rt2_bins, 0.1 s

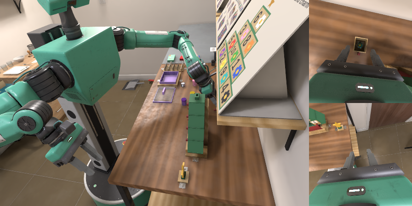R 413 -421 247, 50 9 -86, 18 -98 0, 40. L 663 202 72, 50 10 -86, 18 -98 -1, 66. Base. Camera 781 -629 697, -41 69 -59, 90 41 -14

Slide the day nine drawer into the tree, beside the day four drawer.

0 128 128 128 128 128 128 162 128 128 122 128 128 128 102 128 128 128
